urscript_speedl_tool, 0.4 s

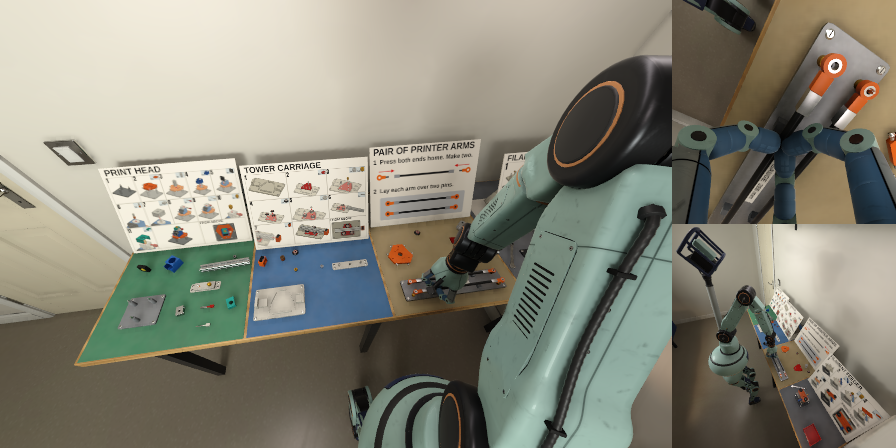R 315 666 296, -1 100 1, -13 -1 99, 1, tips 0 -12 131, 5 4 132, -5 4 131. Base. Head -8 50. Camera 696, 0 77 64, 100 0 0

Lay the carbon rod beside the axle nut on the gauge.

speedl(in_tool([-0.004, -0.001, 0.018, 0.00, 0.00, 0.00]), a=5)
rq_move(226)
set_thumb([0.000, 0.000, 0.000])
set_index([0.000, 0.000, 0.000])
set_middle([0.000, 0.000, 0.000])
set_base([0.000, 0.000, 0.000])
set_head([0.00, 0.00])
